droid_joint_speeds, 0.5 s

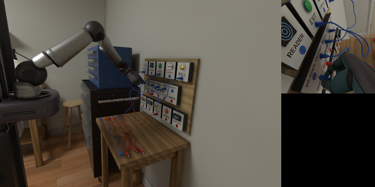R joints 0 53 43 78 87 -69 7, 722 154 296, 79 16 -60, 0 -97 -25, 1, tips 17 35 125, 16 57 126, 7 45 62, -10 43 56, -22 42 51. Torso joints 729. Base. Camera 200 -785 456, 46 86 -23, 89 -46 4

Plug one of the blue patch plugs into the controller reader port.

[0.03, 0.03, -0.01, 0.00, -0.06, 0.11, -0.05, 1.00, 0.000, 0.000, 0.000, 0.000, 0.000, 0.000, 0.000, 0.000, 0.000, 0.000, 0.000, 0.000, 0.000, 0.000, 0.000, 0.000, 0.000, 0.000, 0.000]
